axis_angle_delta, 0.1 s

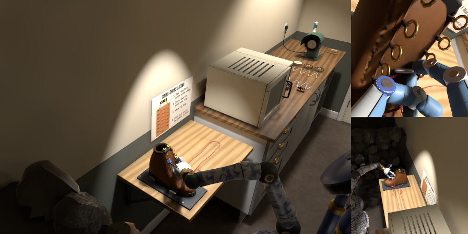R 660 31 950, 65 -63 -42, -58 -77 26, 18, tips 0 27 99, 11 7 146, -9 7 146. Base. Camera 121 1125 2038, 38 -75 -54, -87 -48 5

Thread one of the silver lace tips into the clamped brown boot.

position: 0.0 -0.1 0.0; rotation: -0.63 -0.72 0.30 0.1; gripper: 1.5; thumb: 0.0 0.1 0.2; index: -0.6 -0.2 0.0; middle: 0.0 -0.1 -0.1
base: 0.0 0.0 0.0
